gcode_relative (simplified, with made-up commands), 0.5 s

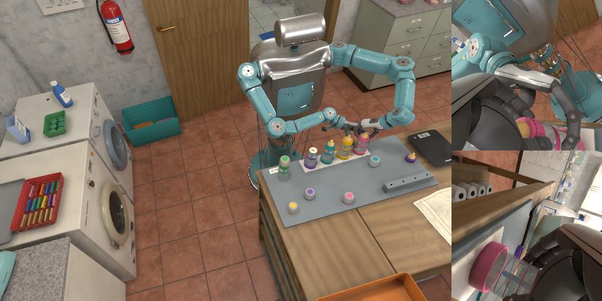R 441 234 935, 87 14 -47, -16 99 -1, 44, tips 17 17 124, 20 77 125, 4 75 126. L 441 237 989, -1 0 -100, 74 67 0, 31, tips 22 -24 124, 19 -68 124, 4 -72 125. Base. Camera 1209 -559 2063, -64 9 -76, 24 97 -9

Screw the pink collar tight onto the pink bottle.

T1 G91 G1 X0.1 Y0.6 Z0.7 A0.0 B0.0 C0.0 S47.2
T1 M100 (thumb) -2.6 -50.0 20.0
T1 M100 (index) -0.5 35.4 11.2
T1 M100 (middle) -1.6 19.7 6.7
T2 G91 G1 X-0.1 Y-0.1 Z0.7 A0.0 B0.0 C0.0 S34.5
T2 M100 (thumb) 10.2 43.5 19.1
T2 M100 (index) -0.5 -28.7 10.6
T2 M100 (middle) -1.5 -18.5 5.8
